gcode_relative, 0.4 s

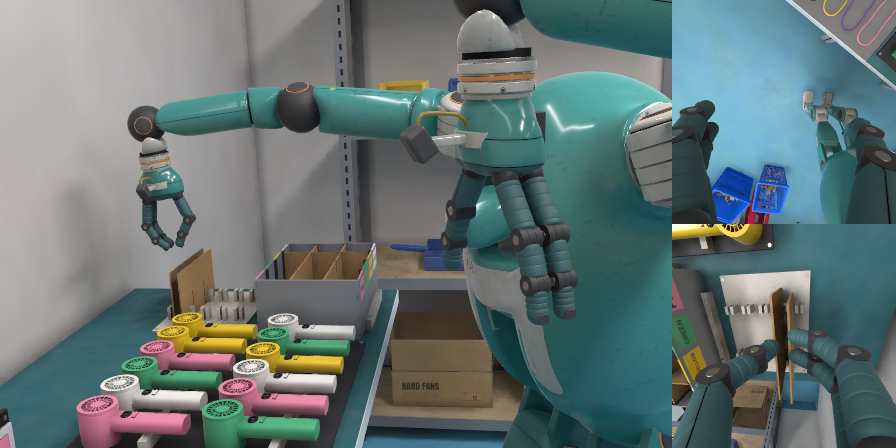R 528 -556 164, -11 4 -99, 87 -49 -11, 8, tips 0 -13 145, 12 12 146, -12 12 147. L 359 358 316, 0 0 -100, 0 -100 0, 126, tips 0 75 145, 12 -74 147, -12 -74 147. Base. Camera 665 843 497, -32 -92 -23, -94 34 -5

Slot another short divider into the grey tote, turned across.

T1 G91 G1 X3.7 Y-1.7 Z-36.1 A0.0 B0.0 C0.0 S7.7
M100 (base) 0.2 -0.3 0.0
